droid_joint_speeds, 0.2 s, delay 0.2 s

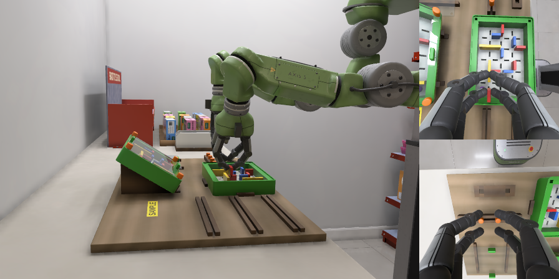R joints 12 -2 74 44 112 157 11, 528 -293 106, 0 0 -100, 0 100 0, 20, tips 18 -18 147, 18 18 147, -18 18 147, -18 -18 146. L joints -10 3 81 19 65 -120 55, 560 8 92, 0 -42 -91, -100 0 0, 0, tips 18 6 146, 18 -7 146, -18 -9 146, -18 10 146. Torso joints 738. Base. Camera 749 857 277, -16 -98 -15, -99 16 2

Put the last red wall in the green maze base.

[0.00, 0.00, 0.00, 0.00, 0.00, 0.00, 0.00, 0.84, 0.000, 0.000, 0.000, 0.000, 0.000, 0.000, 0.000, 0.000, 0.000, 0.000, 0.000, 0.000, 0.00, 0.00, -0.06, 0.01, -0.03, 0.05, -0.05, 1.00, 0.000, 0.000, 0.000, 0.000, 0.000, 0.000, 0.000, 0.000, 0.000, 0.000, 0.000, 0.000, 0.000, 0.000, 0.000, 0.00]
